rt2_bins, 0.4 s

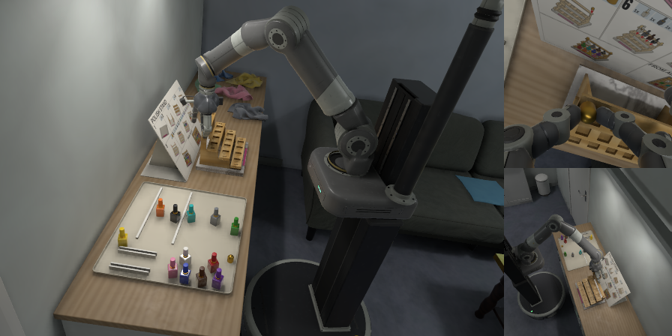R 524 -355 968, -1 -5 -100, 17 -98 5, 14, tips 0 -19 175, 30 95 176, 0 18 178, -30 95 176. Base. Camera 558 920 1687, -16 -81 -57, -99 10 13

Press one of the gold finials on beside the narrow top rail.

0 128 128 124 128 128 128 255 128 128 128 128 128 128 128 128 128 128 128 128 128 128 128
